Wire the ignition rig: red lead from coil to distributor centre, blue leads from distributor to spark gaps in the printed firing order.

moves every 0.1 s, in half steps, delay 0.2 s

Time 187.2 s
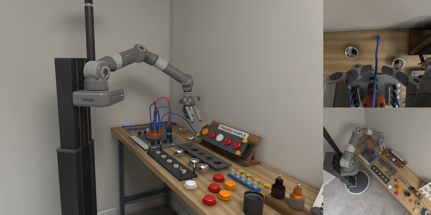C511 R550609703506600503534500406021t500477658i530624657m500521660r470625657e460491688

R496522497t500505500m500495500
Rt500505500m500495500
Rt500504500m500495500
Rt500503500m500495500
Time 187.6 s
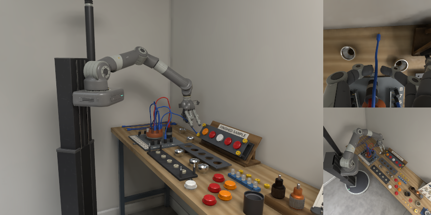C511 R549615703506600502534500406014t500480658i530624657m500517660r470625657e461494689

R500500500t500503500m500495500
Rt500504500m500495500
Rt500504500m500495500
Rt500505499m500494499
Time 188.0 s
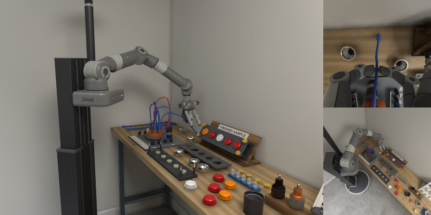C511 R549615703507600502535500406005t500483658i530624657m500512660r470625657e461494689

Rt500502498m500496498
Rt500506496i500496504m500491494r500496504
Rt500509494i500493506m500486491r500493506
Rt500510494i500493506m500484491r500493506
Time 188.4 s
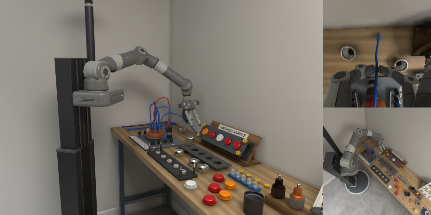C511 R549615703507600502535500406004t500484659i530624657m500511661r470624657e461494689

Ri500492506r500492506
Ri500492506m500485492r500492506
Ri500492506r500492506
Ri500492505r500492505
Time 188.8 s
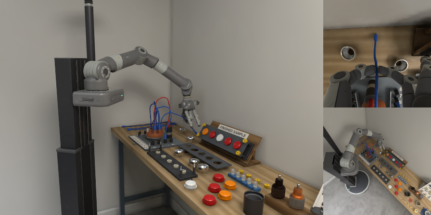C511 R549615703507600502535500406002t500485658i530616664m500510660r470616664e461494689

R500496500i500492505r500492505
R496480499i500493504r500493504
R492462498500498500500i500493504r500493504
R486442499500496500500i500494503e477462502
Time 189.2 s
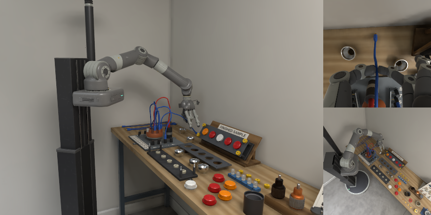C511 R549615703507600502535500406002t500485658i530606671m500511660r470606671e461494689

R481428502500492500500i500495502r500495502
R472428517500480500500i500496502
R466438530500466502500i500496502r500497501
R456456546498454502500i500496502r500496502
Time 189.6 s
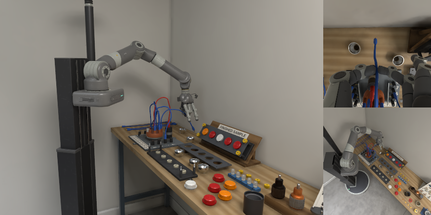C511 R545601704507600503540500408002t500485658i530599675m500511660r470599675e456485689

R452472556498444500500i500497501
R448488557500440500500
R447500553500440502500
R446512548500440502500e485492503
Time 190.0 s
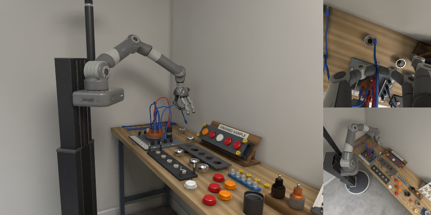C511 R535593715506600505571499430002t500485658i530594677m500510660r470595676e449475687

R446522546500442502500
R451538541500448502500
R461552533502456500500
R471566523502468500500
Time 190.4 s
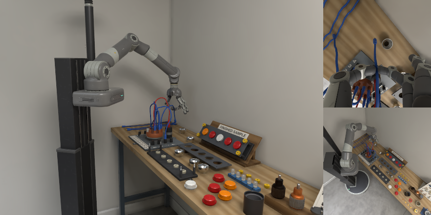C511 R523596725502600506595500468002t500485658i530594676m500511660r470594677e446472688

R479570514500480500500
R486562509500488500500
R491544506500492500500
R495522503
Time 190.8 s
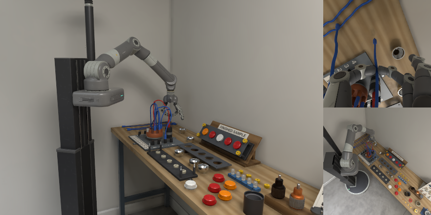C511 R517611730500600506600500490002t500485658i530594676m500511660r470594677e448478690

hold
hold
hold
R498514512498496500500t500511494i500502499m500482489r500502499
